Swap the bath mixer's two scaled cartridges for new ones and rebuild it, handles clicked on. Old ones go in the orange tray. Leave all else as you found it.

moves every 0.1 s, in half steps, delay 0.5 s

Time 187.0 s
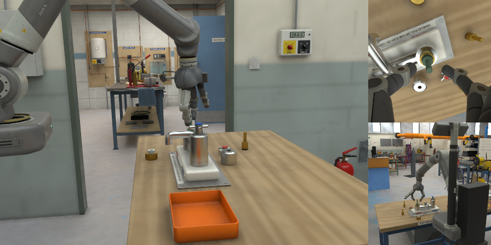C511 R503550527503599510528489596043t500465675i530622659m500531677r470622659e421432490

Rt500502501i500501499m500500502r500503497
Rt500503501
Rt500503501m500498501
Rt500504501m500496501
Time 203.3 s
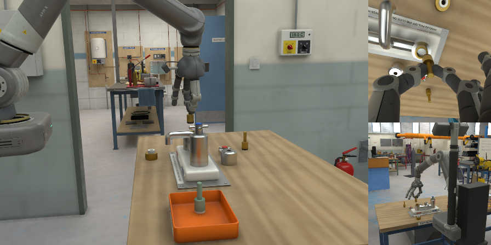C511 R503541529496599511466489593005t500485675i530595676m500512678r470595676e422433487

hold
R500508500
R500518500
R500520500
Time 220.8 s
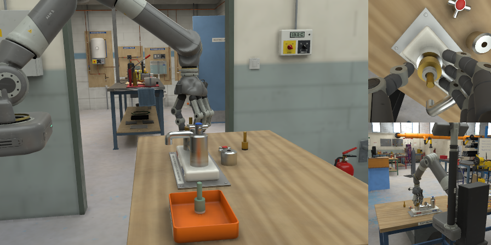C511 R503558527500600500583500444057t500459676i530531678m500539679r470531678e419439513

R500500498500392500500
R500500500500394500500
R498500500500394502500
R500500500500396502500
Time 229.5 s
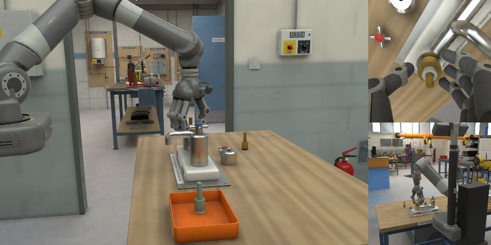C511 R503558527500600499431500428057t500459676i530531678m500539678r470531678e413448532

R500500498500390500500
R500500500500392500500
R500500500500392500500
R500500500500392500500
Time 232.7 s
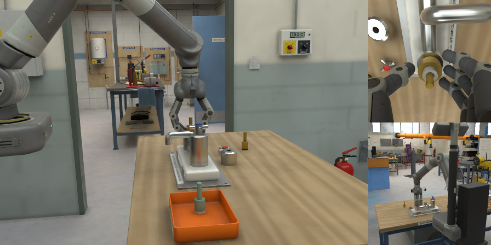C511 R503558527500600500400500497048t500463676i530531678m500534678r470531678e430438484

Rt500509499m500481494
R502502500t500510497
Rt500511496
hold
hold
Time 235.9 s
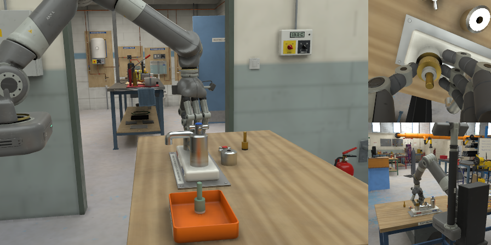C511 R503559527500600500533500406037t500468676i530531678m500528679r470531678e418440517

R500500500500606500500
R502502500500606500500
R502500500500606500500
R502500500500606500500
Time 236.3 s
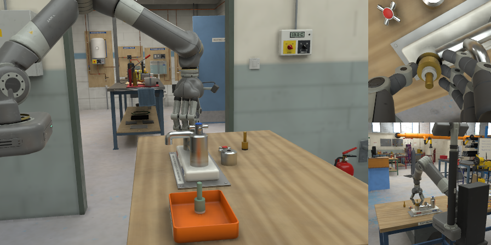C511 R503559527500600500452500412037t500468676i530531678m500528679r470531678e415445527

R502500500500602498500
R502500500500580498500
R502502500500554500500
R501502496500544500500t500503500m500492497
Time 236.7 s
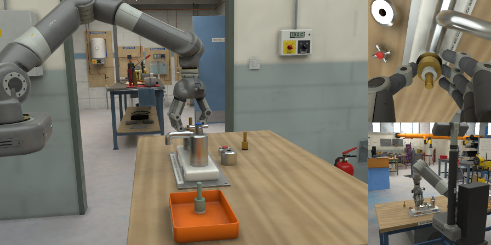C511 R503559527500600500403500476037t500468676i530531678m500528679r470531678e412452537

R497502491500542500500t500504500m500489496e497550536
R497502493500540502500t500505499m500488495e495588556
R500502500498528500500t500507499m500484495e497576544
R502500500500512500500t500509498m500482494
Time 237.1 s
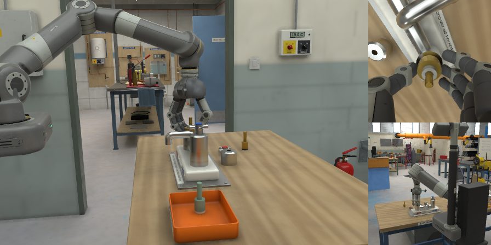C511 R503559528500600500409500542038t500468676i530531678m500529679r470531678e410460546

Rt500510497
hold
R500500498
R501500496500510500500e504538515
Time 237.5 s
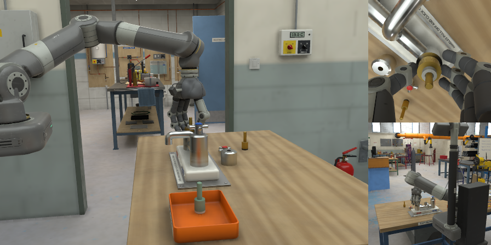C511 R503559528500600500426500567038t500467677i530531678m500529679r470531678e409472554

R501500496500524500500e503582531
R500500498500522500500t500502499m500494499e504574525
R500500498500512500500t500503499m500490498
R501500496t500506499m500487498
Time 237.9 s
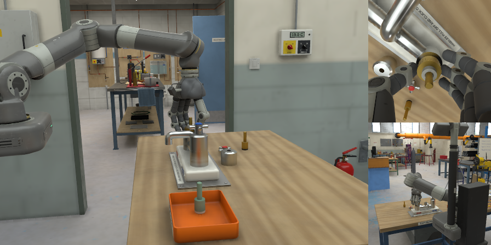C511 R503559528500600500428500569037t500468676i530531678m500528678r470531678e409476556

Rt500508499m500485497
Rt500502499m500494498
Rt500491499m500505499
Rt500484498m500510498
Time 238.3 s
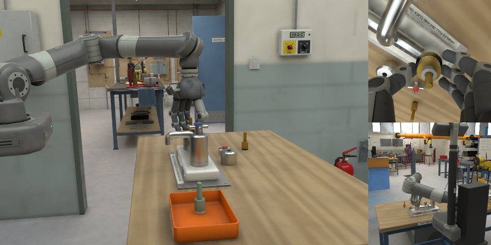C511 R503559528500600500436500577039t500467676i530531678m500529679r470531678e410487560

Rt500480498m500510499
Rt500493500m500510500
Rt500503501m500503501
Rt500508501m500499500
hold
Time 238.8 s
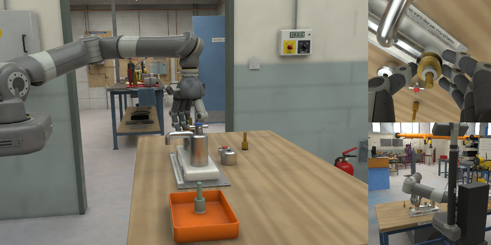C511 R503559527500600500437500578042t500465676i530531678m500531679r470531678e410488560

Rt500504500
hold
hold
R500464500e500500500
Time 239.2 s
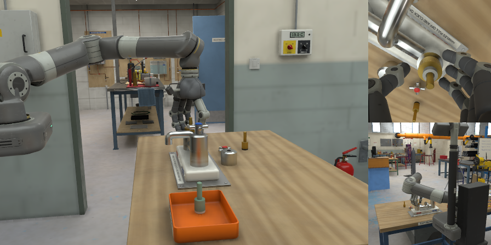C511 R503559527500600500437500578066t500452675i530531678m500541678r470531678e410488560

R500430500500496500500e502496498
R504418499500472500500e506472489
R511422496500448500500e508438475
R520440491500430500500e512424463
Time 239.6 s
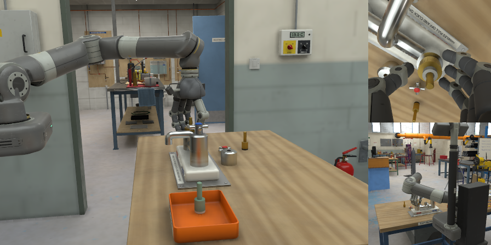C511 R503559527500600500437500578057t500459676i530531678m500539678r470531678e410488560

R524464488500418502500e516432460
R530482486500414500500
R535492485500414500500
R533500483500414500500e526448451
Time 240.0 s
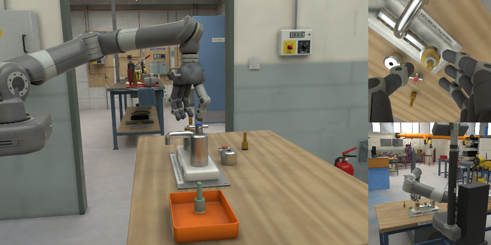C511 R504544527500600500426501568057t500459676i530531678m500539678r470531678e410486559

R535506483500416500500
R535510485500416498500
R537516485500414498500
R537522485500414498500
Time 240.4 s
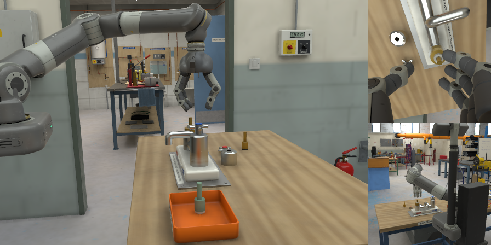C511 R510537524500600500401500511057t500459676i530531678m500539678r470531678e413471551

R535526483500416500500
R535530483500416500500
R535534485502414498500
R533540485502414498500
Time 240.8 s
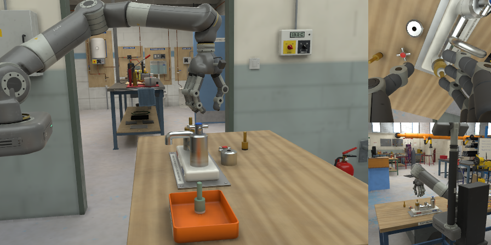C511 R518539521500600500415499447057t500459676i530531678m500539678r470531678e420462540

R533546485500416498500e535514471
R530554486500416498500e534518475
R526562488500416500500
R520562491500428500500
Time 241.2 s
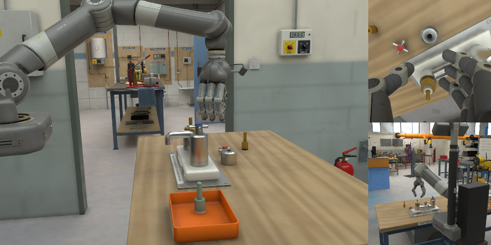C511 R526545517499600499467499406057t500459676i530531678m500539678r470531678e428459531

R511556494500446498500
R502532498500470498500
R500508500
hold
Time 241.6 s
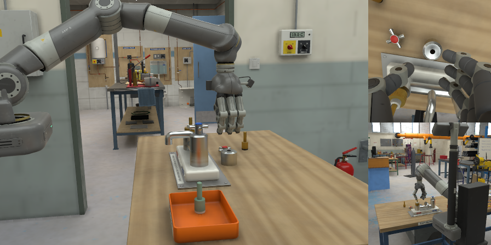C511 R533557514500600500532500405057t500459676i530531678m500539678r470531678e437462524

R500500500
R498506500t500496500i500537504m500504500r500538504
R498530500t500493500i500585486m500507500r500585486
R500554500i500580483r500580483
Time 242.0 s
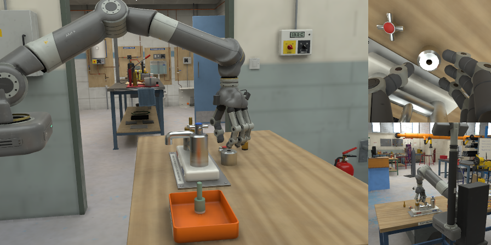C511 R535566513500600500563500422057t500459676i530531678m500539678r470531678e442465520

R502556500
R500542500t500498500r500519487
R498522500i500512491r500512491
hold
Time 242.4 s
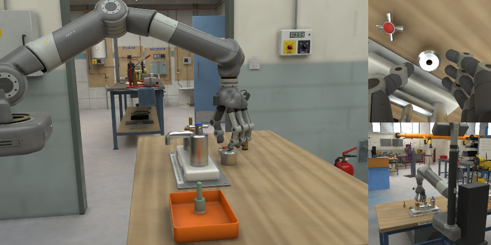C511 R535567513500600500562500422060t500458676i530549682m500540678r470550682e442465520

hold
hold
hold
Rt500504500m500496500
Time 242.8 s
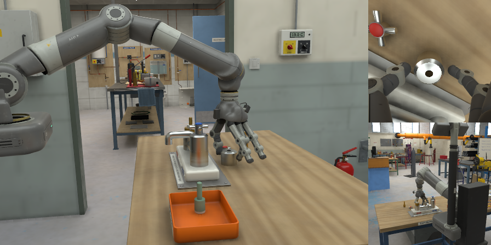C511 R535578513500600500562500422070t500453676i530617664m500545678r470617663e444470521

Rt500512500m500488500
Rt500512500m500488500
Rt500512500m500488500
Rt500508500
Rt500504499i500498502m500492498r500498502
